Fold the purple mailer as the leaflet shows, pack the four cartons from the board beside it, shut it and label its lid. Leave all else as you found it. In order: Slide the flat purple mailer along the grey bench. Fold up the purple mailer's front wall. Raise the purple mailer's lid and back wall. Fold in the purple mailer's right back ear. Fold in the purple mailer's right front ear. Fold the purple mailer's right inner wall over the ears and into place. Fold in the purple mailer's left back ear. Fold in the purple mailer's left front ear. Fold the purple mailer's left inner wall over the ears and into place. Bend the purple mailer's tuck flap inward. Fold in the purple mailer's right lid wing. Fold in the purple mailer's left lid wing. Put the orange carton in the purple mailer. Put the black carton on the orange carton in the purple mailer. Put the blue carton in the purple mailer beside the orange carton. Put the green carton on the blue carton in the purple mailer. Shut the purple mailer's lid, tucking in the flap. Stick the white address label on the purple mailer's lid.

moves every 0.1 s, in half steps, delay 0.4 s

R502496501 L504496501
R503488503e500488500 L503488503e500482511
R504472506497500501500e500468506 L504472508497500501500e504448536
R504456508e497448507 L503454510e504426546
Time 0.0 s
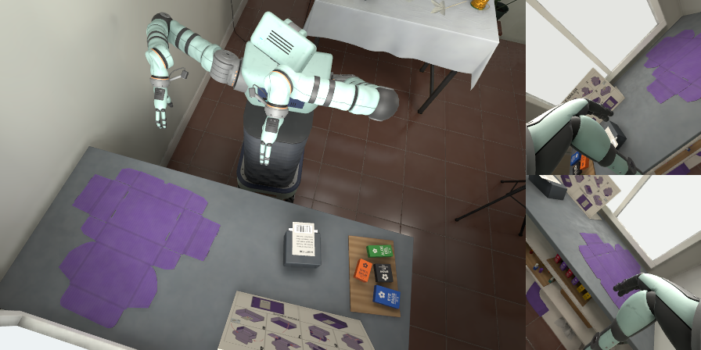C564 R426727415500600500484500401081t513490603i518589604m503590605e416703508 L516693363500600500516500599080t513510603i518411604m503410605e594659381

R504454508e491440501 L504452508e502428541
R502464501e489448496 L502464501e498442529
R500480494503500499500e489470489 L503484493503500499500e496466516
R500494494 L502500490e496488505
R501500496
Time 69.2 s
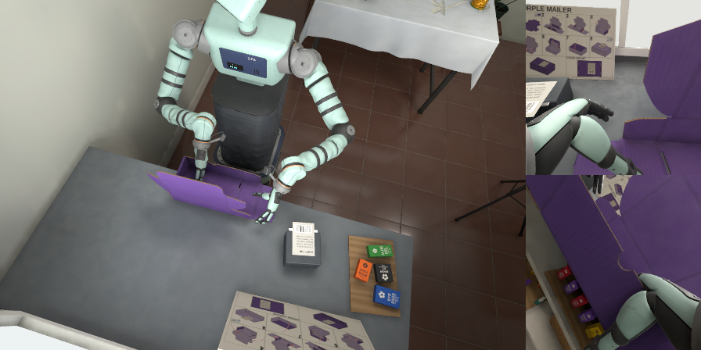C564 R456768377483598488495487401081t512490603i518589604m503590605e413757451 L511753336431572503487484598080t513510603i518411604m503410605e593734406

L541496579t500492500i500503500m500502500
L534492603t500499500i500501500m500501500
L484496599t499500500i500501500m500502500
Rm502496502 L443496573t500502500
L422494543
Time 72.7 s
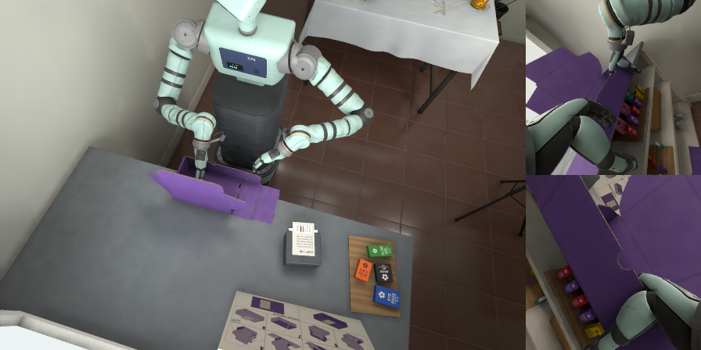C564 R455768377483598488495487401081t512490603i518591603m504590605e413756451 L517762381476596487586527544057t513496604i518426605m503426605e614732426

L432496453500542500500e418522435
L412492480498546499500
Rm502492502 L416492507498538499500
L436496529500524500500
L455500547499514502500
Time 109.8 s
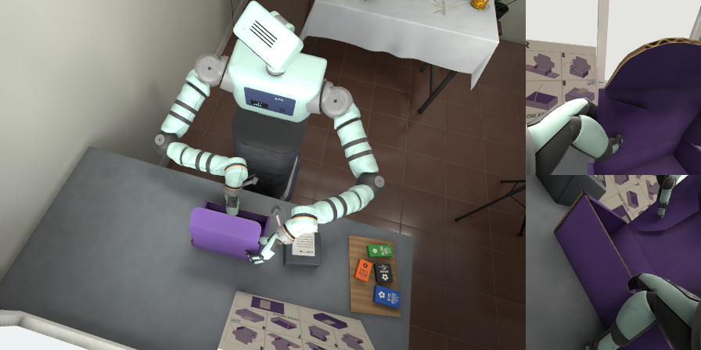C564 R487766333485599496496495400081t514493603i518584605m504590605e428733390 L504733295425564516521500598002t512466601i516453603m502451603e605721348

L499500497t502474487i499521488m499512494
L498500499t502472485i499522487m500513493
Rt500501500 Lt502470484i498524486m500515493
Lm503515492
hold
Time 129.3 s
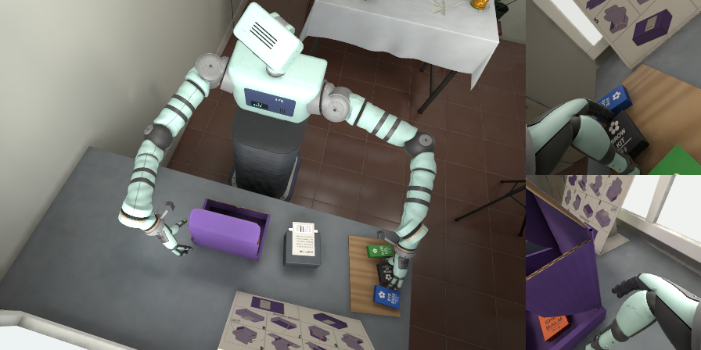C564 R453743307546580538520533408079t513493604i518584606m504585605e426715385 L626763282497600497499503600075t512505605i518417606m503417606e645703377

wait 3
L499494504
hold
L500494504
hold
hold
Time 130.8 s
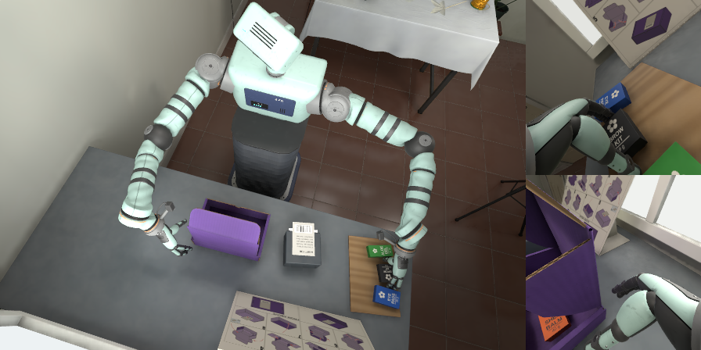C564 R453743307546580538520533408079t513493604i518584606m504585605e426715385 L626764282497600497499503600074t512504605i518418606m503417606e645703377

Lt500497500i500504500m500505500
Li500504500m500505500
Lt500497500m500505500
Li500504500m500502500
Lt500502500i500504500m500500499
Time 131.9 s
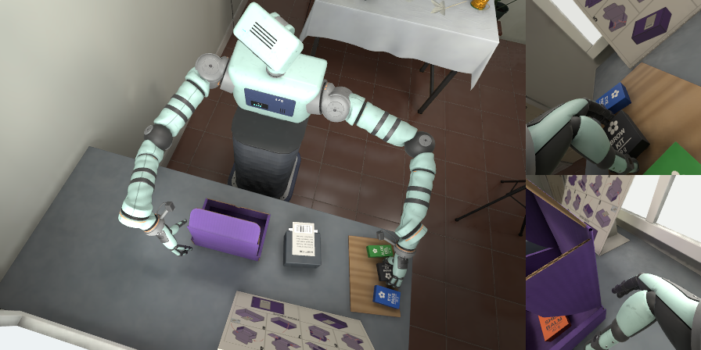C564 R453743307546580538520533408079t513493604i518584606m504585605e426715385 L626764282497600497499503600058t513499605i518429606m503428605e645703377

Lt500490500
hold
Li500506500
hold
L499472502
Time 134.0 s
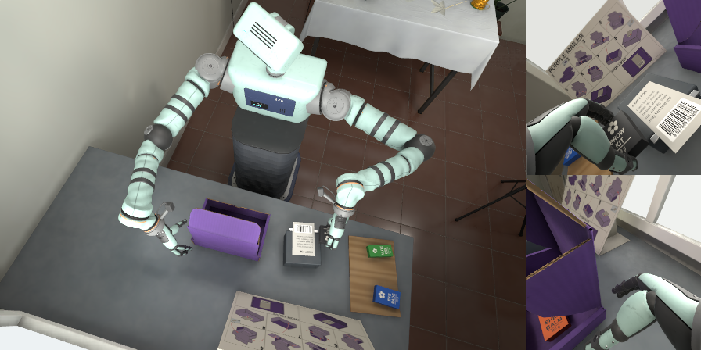C564 R453743307546580538520533408079t513493604i518584606m504585605e426715385 L568742310496600496513504599054t513496605i518430605m503430605e639700369

L370500550501508503500
L373504542499506502500
L379504532
L370502511499502502500
L350498489e353518494
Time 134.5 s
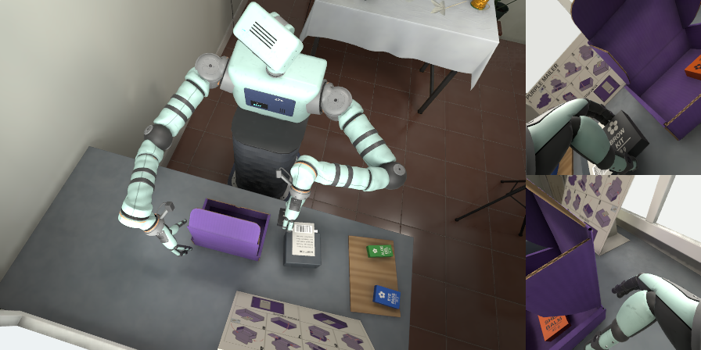C564 R453743307546580538520533408079t513493604i518584606m504585605e426714385 L533741324497600498520503598054t513496605i518430605m503430605e614707349

L355500476
L385506470499502502500
L429534473
L474576484
L499584491
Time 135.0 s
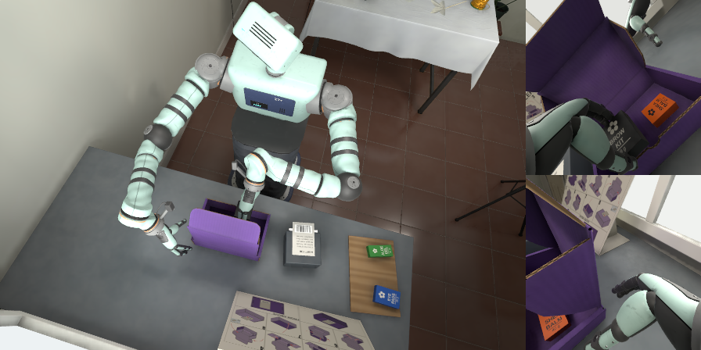C564 R453743307546580538520533408079t513493604i518584606m504585605e426714385 L500742329496600497523504597054t513496605i518430605m503430605e576709340

L506556496
L504524500
hold
hold
hold
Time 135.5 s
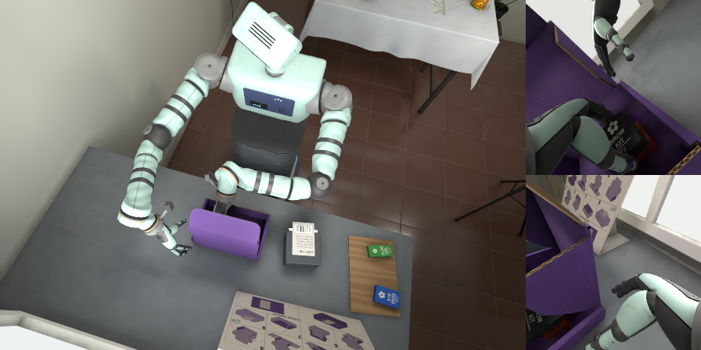C564 R453743307546580538520533408079t513493604i518584606m504585605e426715385 L478755323497600497524504597054t513496605i518430605m503430605e560718344

L503498499
hold
hold
hold
hold
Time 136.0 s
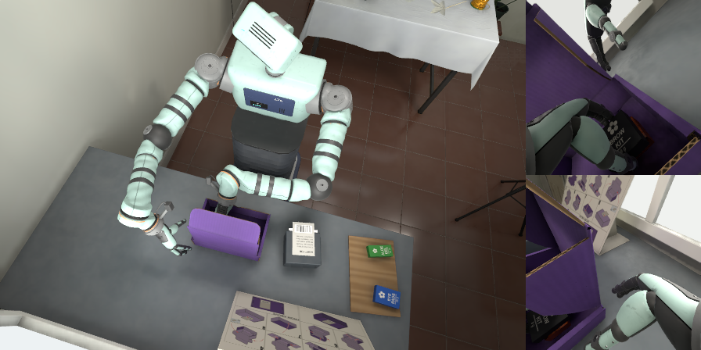C564 R453743308546580538520533408079t513493604i518584606m504585605e426715385 L478759323496600497524504597054t513496605i518430605m503430605e561720345

L506498500
hold
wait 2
Lt499494500i500503500m500502500
L501496503t500499500i500501500m500501500
L503494503t500501500i500499500m500499500
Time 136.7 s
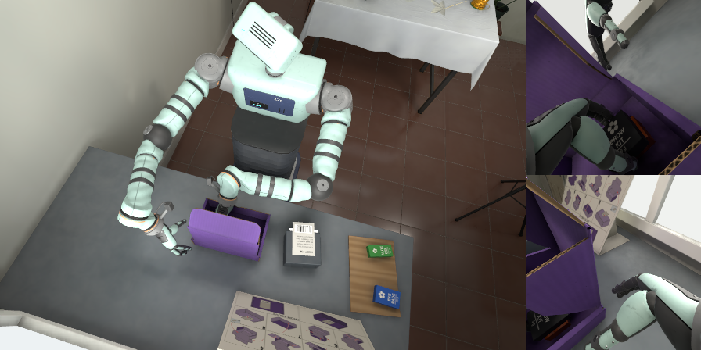C564 R453743307546580538520533408079t513493604i518584606m504585605e426714385 L478759322496600497524504597054t513497605i518430605m503430605e561720345

L504486501t500501500i500498500m500498500
L500460500t500502500i500497500m500497500
L501432503t500502500i500497500m500497500
L524420515t500508500i500490500m500490500
L556424527t500511499i500489500m500487500
L603458532t500508499
L642494532t500502499i500494499
L647502519
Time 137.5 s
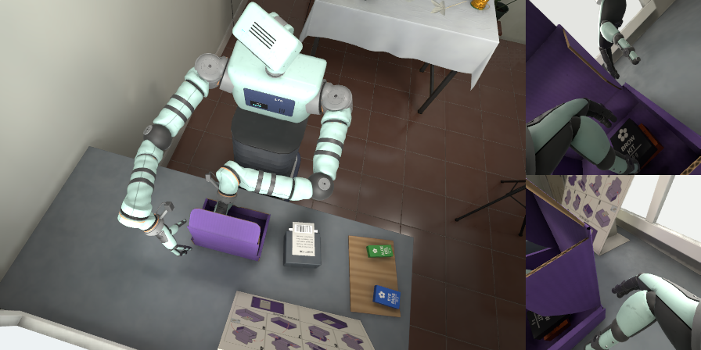C564 R453743307546580538520533408079t513493604i518584606m504585605e426715385 L478751322496600497524504597060t513499605i518427605m503427605e561716344

L633492503501498496500t500499500m500499500
L625490485501500492500i500499500
L625490470501500492500
L625494462499500491500
L624496459498500489500
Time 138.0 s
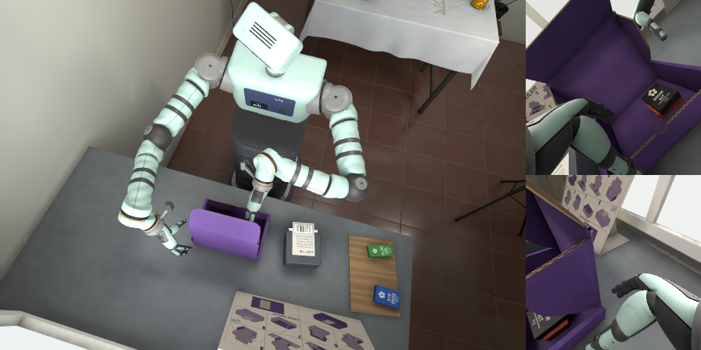C564 R453743307546580538520533408079t513493604i518584606m504585605e426715385 L510742329495600496524505597080t513508604i518414605m503414605e587711341

L622498454498500489500
L617500450497500490500
L615500445497500490500
L613500442497500490500
L610500439497500490500
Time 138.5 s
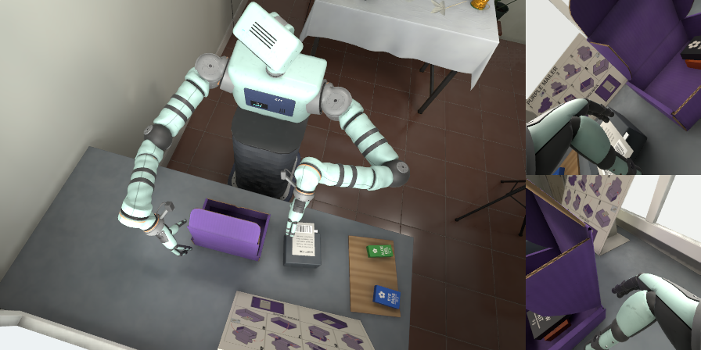C564 R453743307546580538520533408079t513493604i518584606m504585605e426715385 L544741320503600495525504597080t513508604i518413605m503414605e620707352

L607502436496500488500
L603504430496500488500
L602506427496500488500
L599508424495500490500
L596508421495502490500
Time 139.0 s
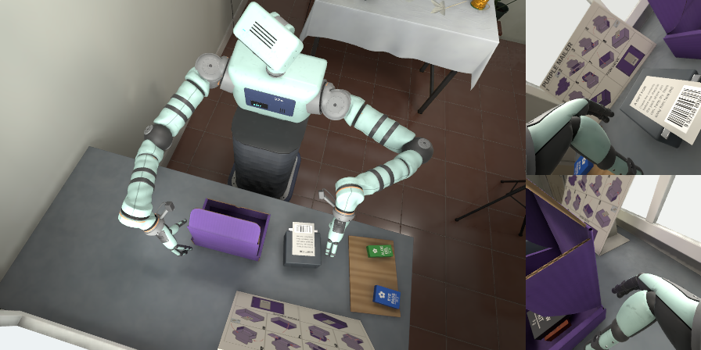C564 R453743307546580538520533408079t513493604i518584606m504585605e426714385 L575742303511599494526503597080t513508604i518413605m503413605e639699369

L593510417496502488500
L589512416496500488500
L584516412496500488500
L576516415496500488500
L542510450
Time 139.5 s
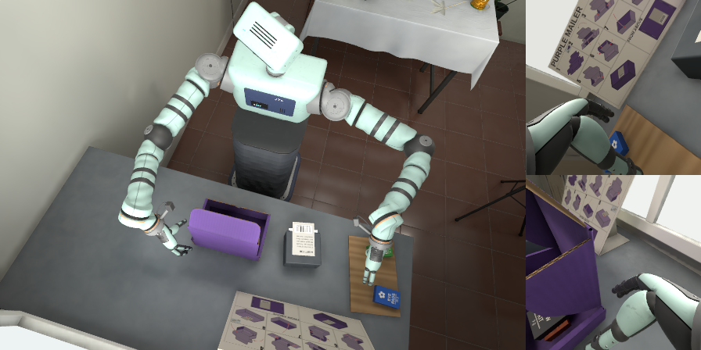C564 R453743307546580538520533408079t513493604i518584606m504585605e426714385 L604744281520597491527504596080t513508604i518413605m503413605e641699372

L509502486
hold
hold
hold
hold
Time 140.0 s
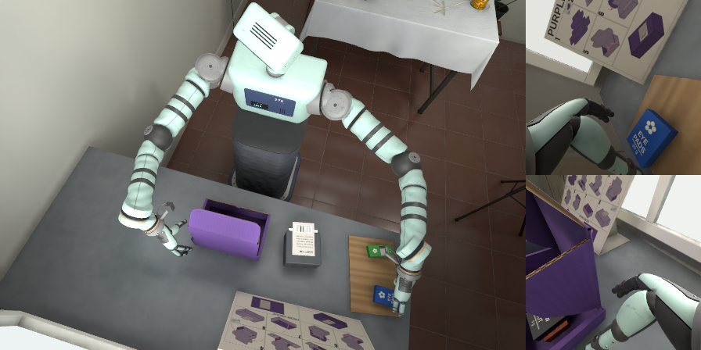C564 R453743307546580538520533408079t513493604i518584606m504585605e426715385 L623748262528595489527503596080t513508604i518413605m503413605e632708362

L495496502
L492496504
hold
hold
hold
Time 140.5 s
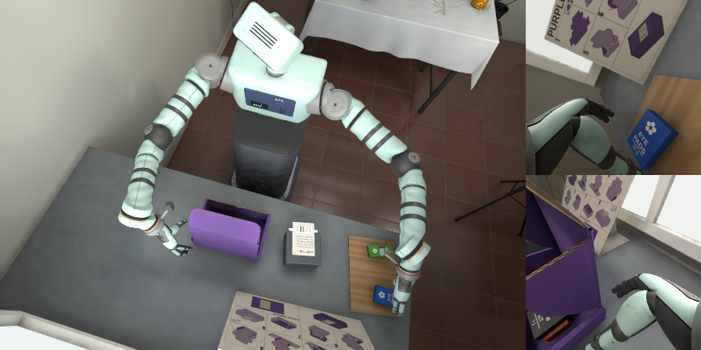C564 R453743307546580538520533408079t513493604i518584606m504585605e426714385 L623748262528595488527504596080t513508604i518413605m503413605e632708362

L499526504t500492501i500505500m500505500
L499554504
L499554502i500505500m500505500
L499542502t500495500i500505500m500505500
L499528504t499496500i500506500m500505500
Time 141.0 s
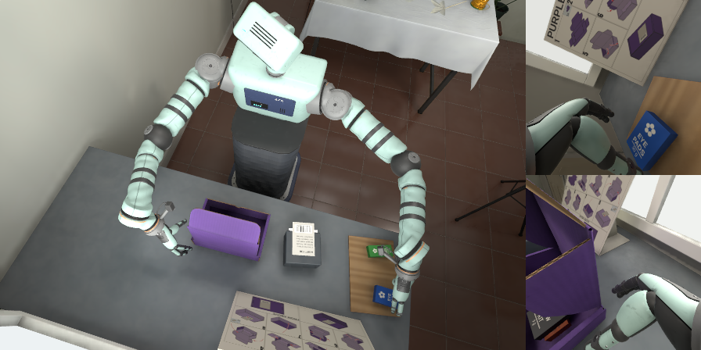C564 R453743307546580538520533408079t513493604i518584606m504585605e426714385 L622749262528595488527504596080t513508604i518413605m503414605e632708362

L499518504m500505500
L497508503t500496500i500505500m500505500
L497504503t500496500i500506500m500505500
L499500504t500496500m500505500
Lt500496500i500505500m500505500
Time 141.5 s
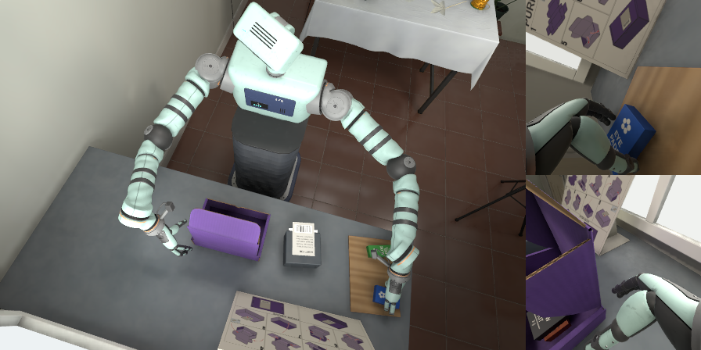C564 R453743307546580538520533408079t513493604i518584606m504585605e426714385 L622761262528595488527504596064t513498605i518422605m503421605e631714362

Lt500496500i500505500m500505500
Lt500501500i500501500m500505500
L499496504t500499500i500501500m500501500
Lt500494500i500503500
Lt501488500i500506500m500501500
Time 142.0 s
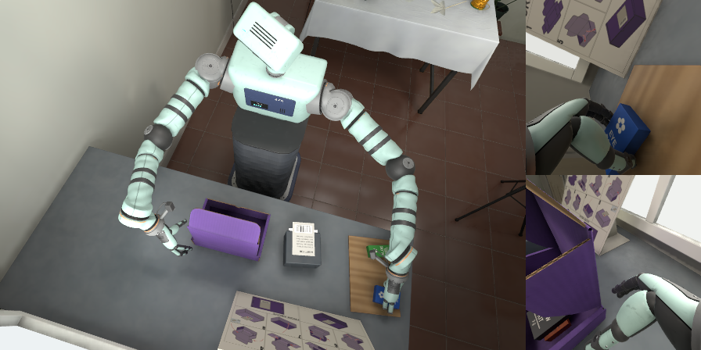C564 R453743307546580538520533408079t513493604i518584606m504585605e426714385 L622764262528595488527504596053t513494605i518429605m503428605e631715362

Lt501488500i500507500
L501494503t501488499i500508499m500504499
hold
L500494504t500490499
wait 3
L500454500
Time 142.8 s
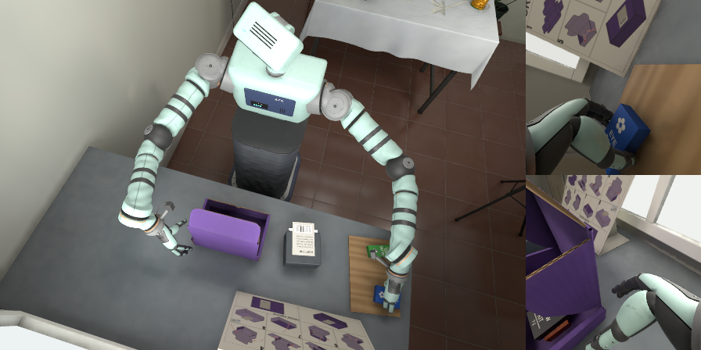C564 R453743307546580538520533408079t513493604i518584606m504585605e426714385 L622763262528595488527504596049t513492605i518431605m503430605e631715362

L496416505
L465416532
L429436563
L405458582
L394474590
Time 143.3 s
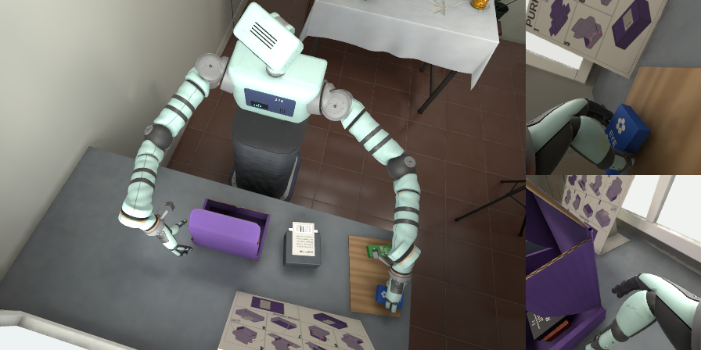C564 R453743307546580538520533408079t513493604i518584606m504585605e426715385 L622757262528595488527504596049t513492605i518431605m503430605e631713362

L394480589502498501500
L398482584
L397486581
L393488582
L391488581502498501500
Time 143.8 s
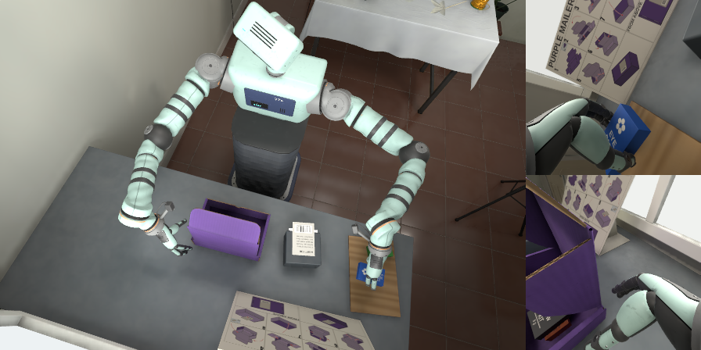C564 R453743308546580538520533408079t513493604i518584606m504585605e426714385 L600745281529595488527504596049t512492605i518432605m503430605e638704368

L391490579
L388490576
L385490572
L384492570500498500500
L383494567
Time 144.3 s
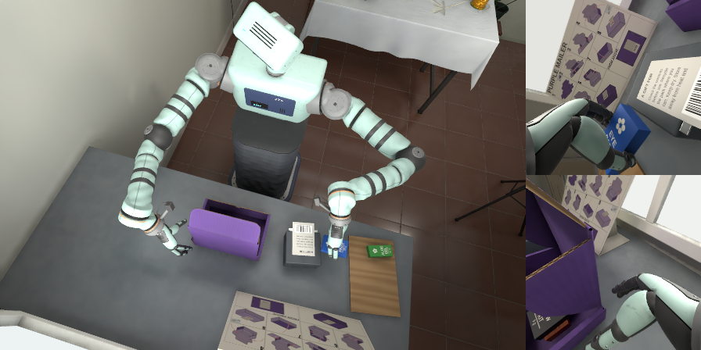C564 R453743307546580538520533408079t513493604i518584606m504585605e426714385 L572742302529595488525504597049t512492605i518432605m503430605e634704364

L381494560
L381494549
L377500550
L372508544
L374502489e376524494
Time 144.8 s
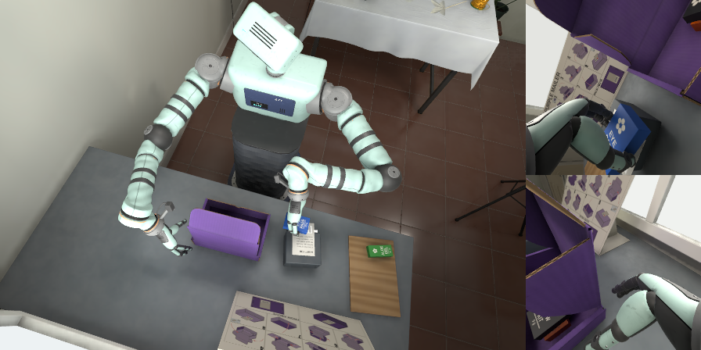C564 R453743307546580538520533408079t513493604i518584606m504585605e426714385 L541741320530595489525504597049t512492605i518432605m503430605e612706348

L388500435501498503500e400558505
L429536439
L471576470
L493588491
L501580498
